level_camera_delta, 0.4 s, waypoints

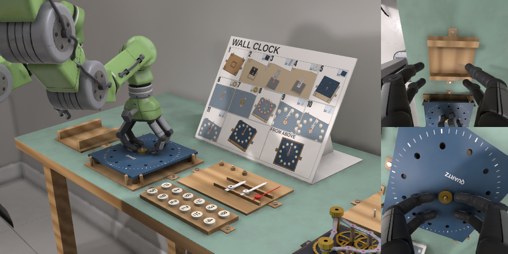R -147 565 1354, 0 100 0, -93 0 37, 32, tips 19 -24 131, 18 24 130, -18 24 130, -18 -24 130. L -341 494 1521, 0 100 0, 76 0 65, 80, tips 18 48 147, 18 -48 147, -18 -48 146, -18 48 146. Base. Camera 588, -2 35 94, 100 6 0

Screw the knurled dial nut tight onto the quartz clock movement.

R485500499501399500501t500500500i500500500m500500500r500500500 L500500500500500500501t500500500i500500500m500500500r500500500 B500500500
